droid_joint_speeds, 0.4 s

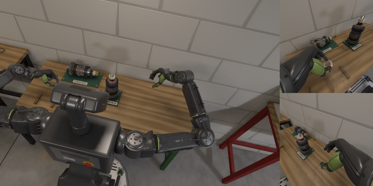R joints 85 72 -60 105 111 -69 24, 448 -240 1062, -16 48 -86, 93 36 2, 46, tips 15 17 124, 24 77 125, 6 77 126, -10 41 66, -21 39 60. L joints 74 102 -78 119 121 -47 4, 359 335 934, -11 -51 -85, -98 20 1, 12, tips 15 -28 124, 15 -66 125, 6 -45 63, -10 -43 56, -22 -41 51. Torso joints 342. Base. Camera -280 -214 1895, 60 3 -80, 20 -97 12

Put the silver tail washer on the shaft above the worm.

[0.00, 0.00, 0.00, 0.00, 0.00, 0.00, 0.00, 0.52, 0.000, 0.000, 0.000, 0.000, 0.000, 0.000, 0.000, 0.000, 0.000, 0.000, 0.000, 0.000, 0.000, 0.000, 0.000, 0.10, -0.55, 0.40, 0.14, -0.49, -0.25, 0.91, 1.00, 0.000, 0.000, 0.000, 0.000, 0.000, 0.000, 0.000, 0.000, 0.003, 0.000, 0.000, 0.000, 0.000, 0.000, 0.000, 0.000, 0.000, 0.000, 0.000]
